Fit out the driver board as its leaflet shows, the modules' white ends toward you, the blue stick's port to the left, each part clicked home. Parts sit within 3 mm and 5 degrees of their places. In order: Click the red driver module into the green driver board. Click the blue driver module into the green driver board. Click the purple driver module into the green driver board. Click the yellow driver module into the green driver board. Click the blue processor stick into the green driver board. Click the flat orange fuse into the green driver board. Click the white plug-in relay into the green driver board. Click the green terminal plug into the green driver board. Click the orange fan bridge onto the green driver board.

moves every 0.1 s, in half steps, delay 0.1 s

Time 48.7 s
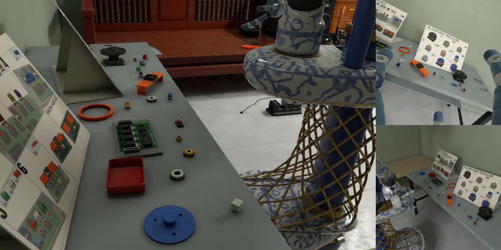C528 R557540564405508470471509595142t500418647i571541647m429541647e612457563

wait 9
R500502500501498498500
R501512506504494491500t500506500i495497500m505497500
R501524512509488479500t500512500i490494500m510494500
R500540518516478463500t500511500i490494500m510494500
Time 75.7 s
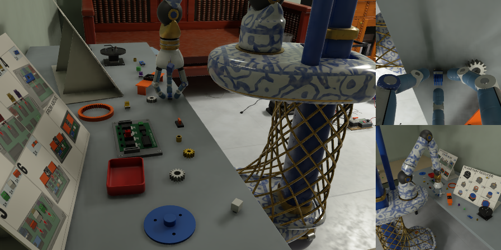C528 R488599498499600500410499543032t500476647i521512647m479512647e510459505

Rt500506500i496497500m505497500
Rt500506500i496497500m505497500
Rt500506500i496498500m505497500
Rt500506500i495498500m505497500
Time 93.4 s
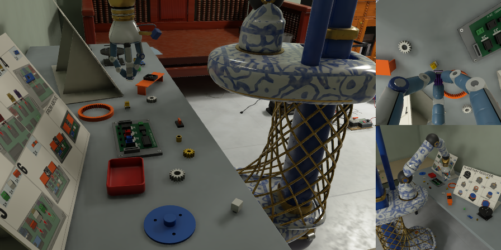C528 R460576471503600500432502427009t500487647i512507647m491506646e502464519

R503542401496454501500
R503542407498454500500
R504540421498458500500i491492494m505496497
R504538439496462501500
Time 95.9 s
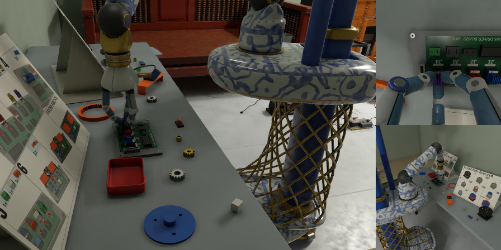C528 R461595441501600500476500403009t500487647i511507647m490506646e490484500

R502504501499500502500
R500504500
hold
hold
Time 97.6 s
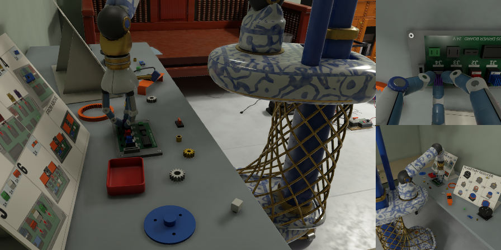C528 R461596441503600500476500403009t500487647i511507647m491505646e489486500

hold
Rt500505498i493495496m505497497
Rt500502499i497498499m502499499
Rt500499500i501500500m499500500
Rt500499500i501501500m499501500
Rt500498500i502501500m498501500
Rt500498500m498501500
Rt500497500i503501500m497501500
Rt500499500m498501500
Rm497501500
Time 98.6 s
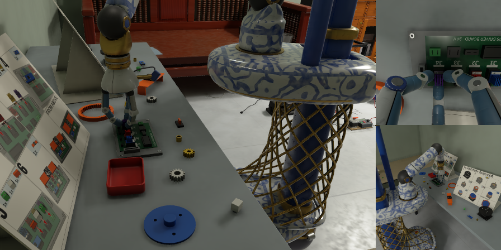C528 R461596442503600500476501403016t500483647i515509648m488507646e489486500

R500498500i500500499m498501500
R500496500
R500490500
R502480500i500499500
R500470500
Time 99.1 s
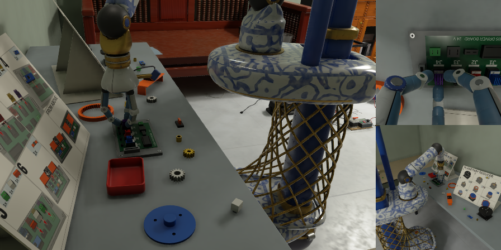C528 R461596441503600500476501403018t500483647i515509647m486508646e490485500

R500468500
R500478500
hold
hold
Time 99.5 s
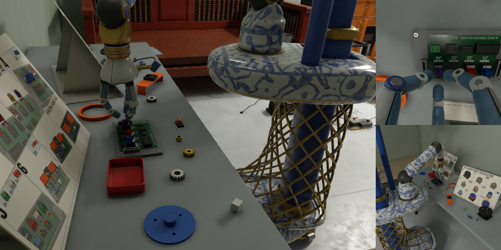C528 R461590441503600500476500403018t500483647i515508647m485508646e491482501

hold
R504494518496506507500t500495500i504503500m495503500
R509486539489512515500t500493500i506504500m494504500
R518478566485520522500
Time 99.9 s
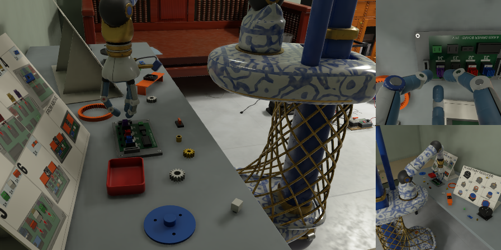C528 R462589444499600498473498404023t500480647i517510647m483509646e492480502

R527478586481526525500m497502500
R535482596484532520500
R540488597487536513500
R540496597491540506500
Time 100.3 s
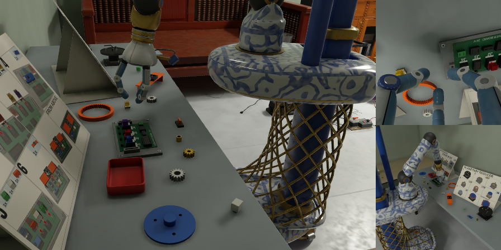C528 R467585461482598488456481412032t500476647i521512647m479512646e505462510

R539498596493544504500
R530500593492550502500
R520500584491556498500
R496500554492560494500
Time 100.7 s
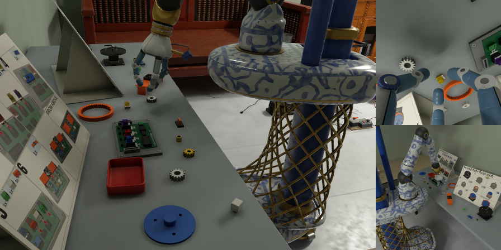C528 R474585481475596488430474433032t500476647i521512647m479512646e518453510

R474500521493560489500
R453502482494560485500
R439504459495558481500e440538516
R436516456498552476500
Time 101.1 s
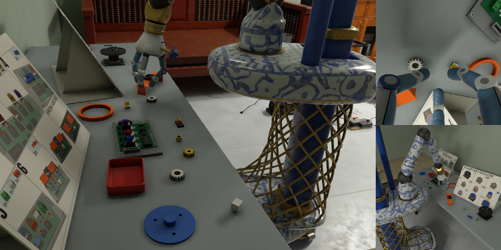C528 R467585483480598493407479471032t500476647i521512647m479512646e516454513

R441526469502546473500
R457528485504532474500
R474524496506520480500
R488514501
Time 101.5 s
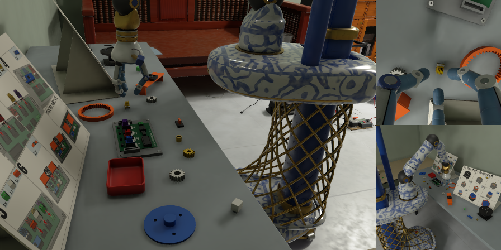C528 R457590478498600499400498500032t500476647i521512647m479512646e501466514

R496504501501502498500
hold
hold
R500504500500506502500
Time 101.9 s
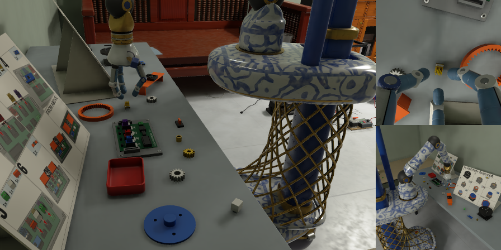C528 R456591478500600500400500502032t500476647i521512647m479512646e498469514

R500508500500512502500
R500512500500518500500
R499514502500520500500
R500518502500518500500
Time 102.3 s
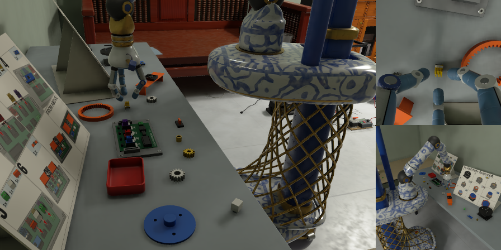C528 R456593478500600500401500512032t500476647i521512647m479512646e498469512

R500522500500514502500
R500524500
R500522500500502500500
hold
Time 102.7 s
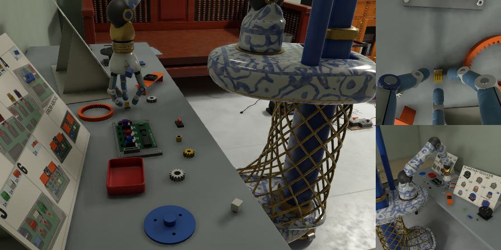C528 R456598478500600500402500520032t500476647i521512647m479512646e497471510

R500504500
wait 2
Rt500506500i495497500m504498500
hold
Rt500506500i495497500m504498500
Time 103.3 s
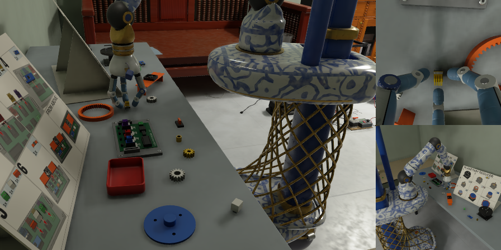C528 R456599478500600500402500520030t500477647i520512647m480512646e496472510

Rt500506500i495497500m504497500
Rt500506500i495497500m504497500
Rt500506500i495497500m504497500
Rt500506499i495497499m504498500
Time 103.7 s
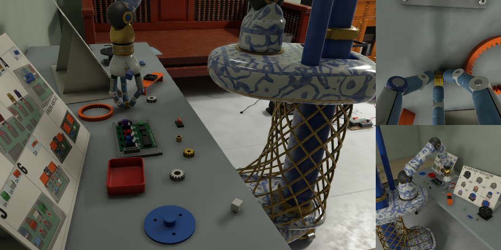C528 R456599478500600500402500520016t500486647i514508647m485509647e496472510

Rt500500499i499499499m504498500
Rt500503499i497497499m501500500
Rt500506497i493495496m505497497
Rt500510496i489493494m508496495
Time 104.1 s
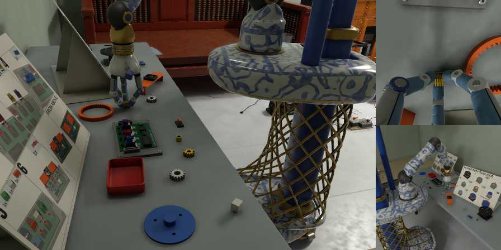C528 R456599478500600500402500520013t500487647i513508648m488507647e496472510

hold
hold
Rt500505498i493494496m504498498
R500492500
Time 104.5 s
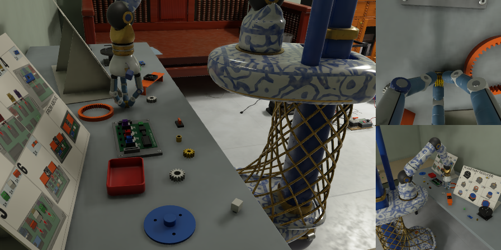C528 R456599478500600500402500520010t500489647i512508647m488507646e496472510

R500480500
R500472500m505498498
R500470502
R500478502
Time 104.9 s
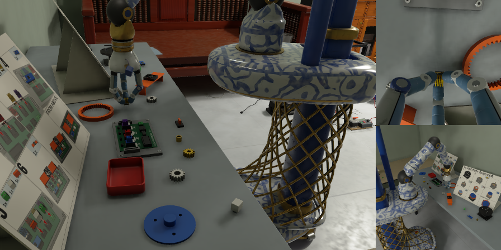C528 R456596478500600500402500520011t500488647i512508647m488507646e497470510

R500490500
hold
hold
R500498500
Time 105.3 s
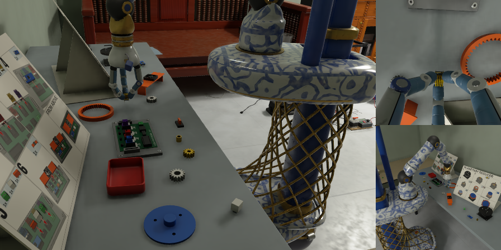C528 R456593478500600500402500520011t500488647i512508647m488507646e499469511

R501490494500496500500
R504476481500488500500
R506466464500472500500
R508464449500456500500
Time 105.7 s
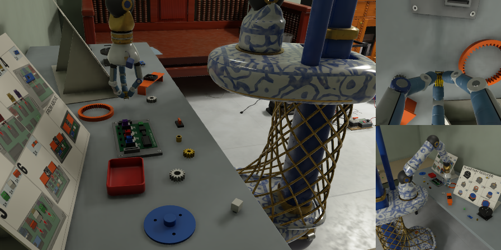C528 R457589476500600500401500514011t500488647i512508647m488507646e500468511

R509472442500444498500i493493496
R509484444500438498500t500506497i492492496m506497497
R508496449500436498500t500507497i492492495m507497497
R508500447500436498500t500508496i490492494m508497496e482522492
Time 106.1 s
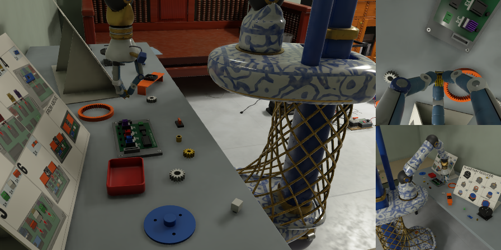C528 R459585464500600500404500473011t500488647i512508647m488507646e500467509

R509500444500436498500
R509500444500436498500i491492494
R509500444498436499500
R510500446498436499500
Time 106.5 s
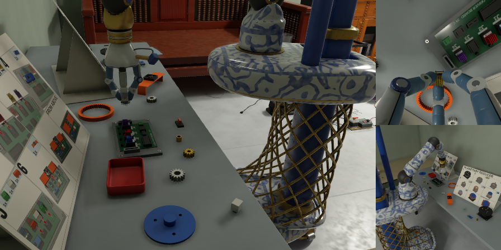C528 R461585453501600500427501432010t500489647i512508647m489507646e497472506

R510502448498436499500
R509504444498436499500
R509512444498442499500
R508524449500456500500
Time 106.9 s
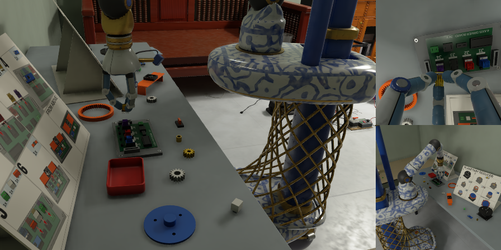C528 R463585441502600500465501406010t500489647i513508647m489507646e494477502

R505532462500472500500
R504532481
R501522496
R500510502
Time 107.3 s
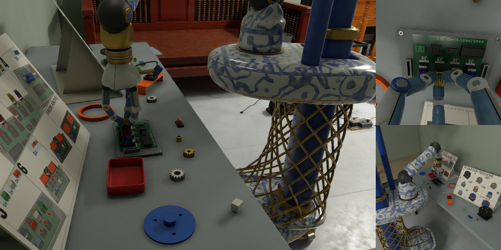C528 R464592434503600501482501402010t500489647i513508647m489507646e491484496

R500502502498500500500
hold
hold
Rm506496497
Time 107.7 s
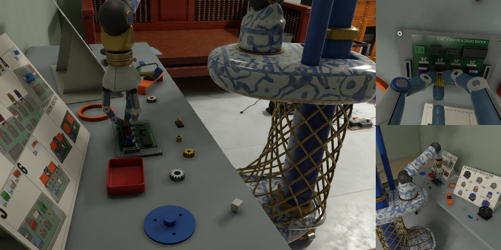C528 R464592435502600500482500402010t500489647i513508647m489507646e491485496

hold
R500502500500502500500
R502508500500504498500
R502510500500504498500
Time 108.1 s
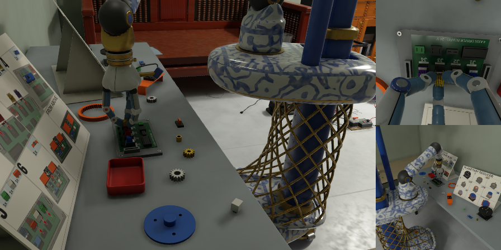C528 R464593435502600500481500402010t500489647i513508647m488507646e491485496

R500508500500504498500
R500506500
R500506502e495508503
R500506500t501506497i493494496m503499498e495508503
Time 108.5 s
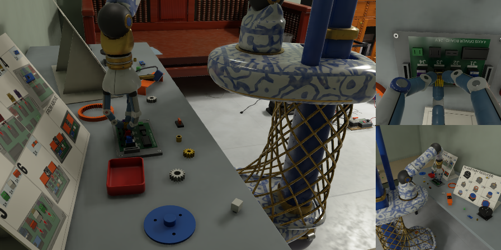C528 R464594435504600499479500402010t500489647i512508647m488506646e490486496

Rt501506497i492493496m504498498
Rm505498498
Rt501507497i491492495m506497498
Ri490492494m506497497
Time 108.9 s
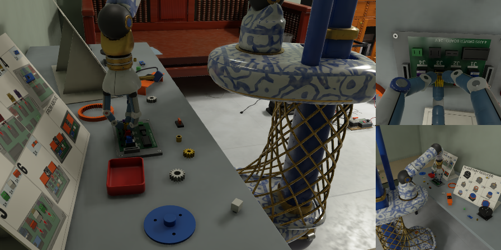C528 R464595435504600499479500402010t500489647i512508647m488507646e490487497

hold
hold
R500506502500496500500t501508496
R500510502498494500500
R500514500
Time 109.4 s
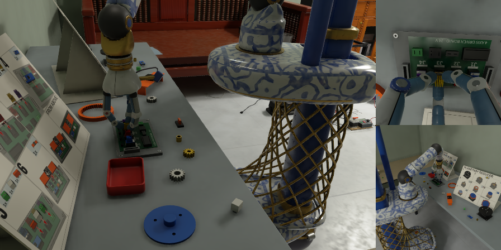C528 R464595435504600499480500402010t500489647i512508647m489506645e490487497

R500518500
R500520500
R500520500
R500520502
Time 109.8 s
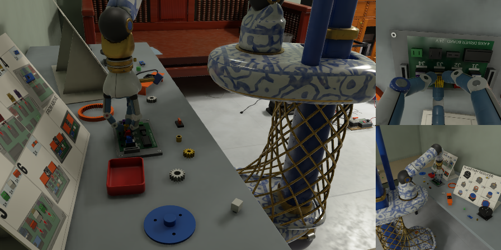C528 R464596435503600498481499402010t500489646i512508647m489506645e489488497

R500518502i490494495m507496497
R500512502
R500506500
R502500500
R502496500
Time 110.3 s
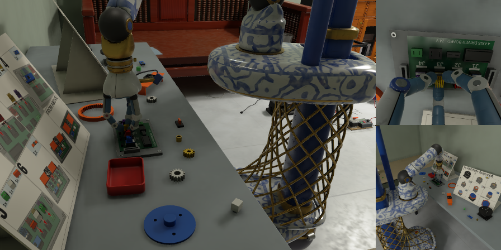C528 R464597435503600498481499402010t500489646i513508647m489506645e489488497

hold
Rt500506497i491493496m506497497
Rt500506498i493494497m505497498
hold
Rt500504498i495496497m504498498
Rt500502499i498499499m502499499
Rt500500499i500501500m500500499
Rt500499500i501501500m499501500
Rt500498500i502501500m498501500
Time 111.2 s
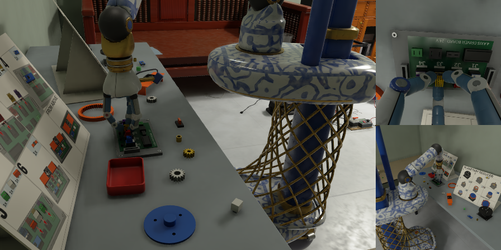C528 R464596435503600499481499402013t500487647i513509647m487507646e489488497

Rt500497500i502501500m498501500
hold
hold
R499498502t500498500m501500500
R499490502m502499500
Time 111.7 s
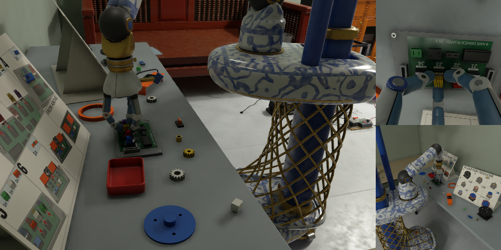C528 R464596434504600499481499402017t500485647i515510648m485508646e489488497

R498480500t500498500
R500470500
R502468500t500499500i500499499m499500500
R502478500
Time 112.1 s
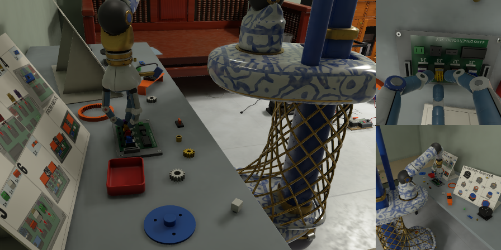C528 R464591435503600499481499402017t500483646i515510647m487507646e490485498

R500490500m499501501
Rm499501501
hold
R500500502499498502500t500497500i502501500m497502500
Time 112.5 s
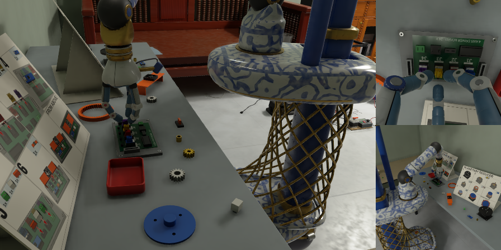C528 R464589435503600499481499402018t500483647i515509647m486508646e491484498

R506494515494492510500t500491500i507504500m492505500
R512484532488484517500t500488500i510505500m489506500
R519478563485474524500
R523478589488468526500m495503500
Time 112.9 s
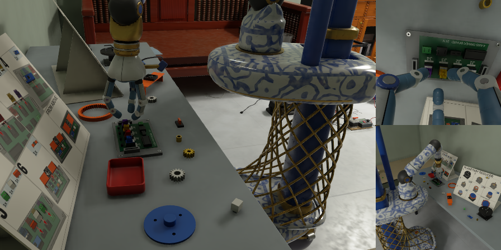C528 R465587439495600493490492401036t500473647i522513647m477513646e493478502

R523484606496468519500e547432567
R520492610503470512500e538452563
R517498613508472508500e532464558
R517498613512474505500
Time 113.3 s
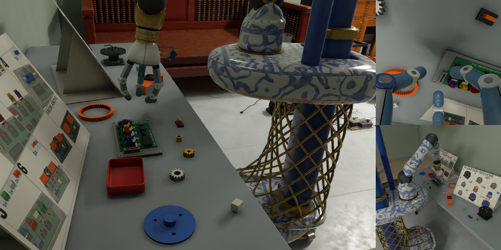C528 R469585461483598488514490402043t500470647i525514647m474515646e503464515

R517498613512474505500
R514500612511474504500
R512500612513474503500
R510500613513472503500
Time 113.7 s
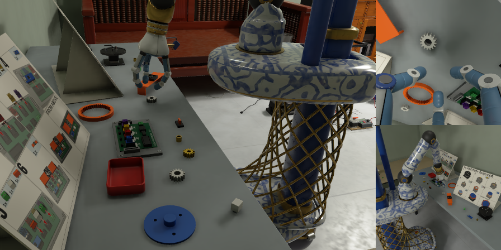C528 R473585485481598492533499406043t500470647i525514647m474515646e511457526

R506500612513470503500
R502500613515470503500
R498500612515468501500
R495500610515468501500e525502562
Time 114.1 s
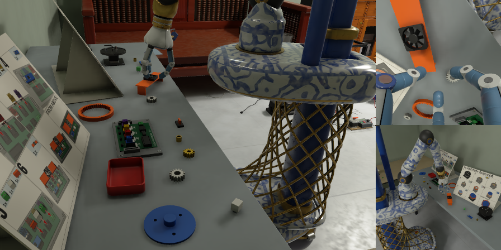C528 R473585509479598497553509416043t500470647i525514647m474515646e518454537

R491500611515468501500
R486500612516468500500
R481498611514468499500
R479498610514470497500
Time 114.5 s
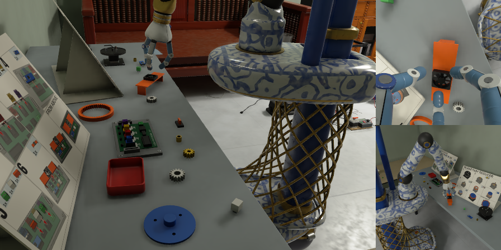C528 R471585533479598502571517432043t500470647i525514647m474515646e523455550

R475500611514470497500
R470500608512470497500
R468500608512470497500e520536567
R466500609512470497500e517540564
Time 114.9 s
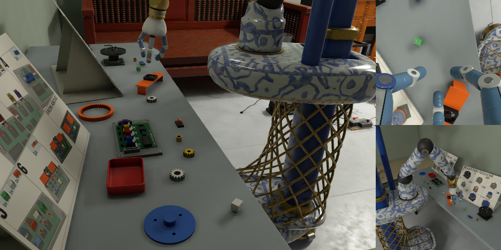C528 R465585556481598506584519450043t500470647i525514647m474515646e527460564

R465504605511470495500e512546561
R466510601506468492500
R466524590501468485500
R465536576495468479500
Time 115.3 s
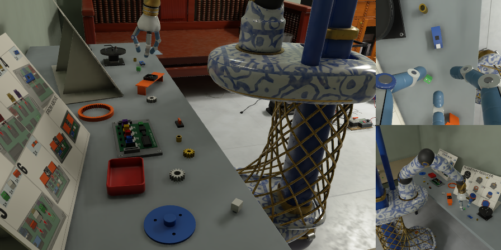C528 R459586578484599507594517471043t500470647i525514647m474515646e531471578

R471540552492472475500
R480534529493480479500
R488518511497490488500
R497506503
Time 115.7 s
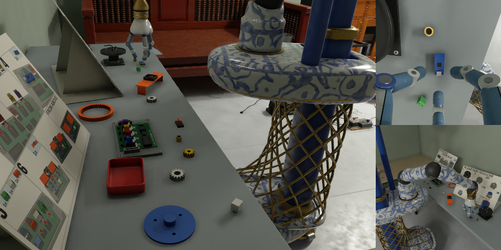C528 R454594588500600500599500488043t500470647i525514647m474515646e524488587

R500500500
hold
R500502500
R500516500500504500500
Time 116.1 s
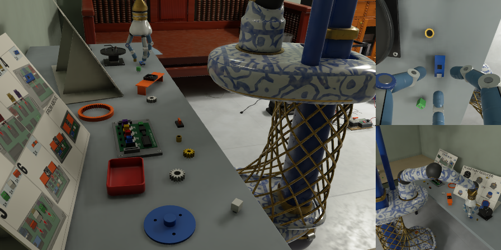C528 R454594588500600500599500488043t500470647i525514647m474515646e523489587

R500532500500508500500
R500538500
R500530500
R502518500
